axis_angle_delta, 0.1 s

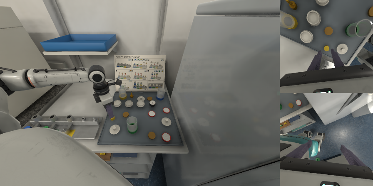R 161 -243 1179, 0 0 -100, 0 -100 0, 128. L 344 377 928, 0 1 -100, -41 -91 0, 41. Base. Head 31 40. Camera 143 44 1375, 65 40 -64, 52 -85 0

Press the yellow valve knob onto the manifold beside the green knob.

right position: 0.0 0.0 0.0
left position: 0.5 -0.4 -1.0; rotation: -0.80 -0.60 0.05 0.5
base: 0.0 0.0 0.0
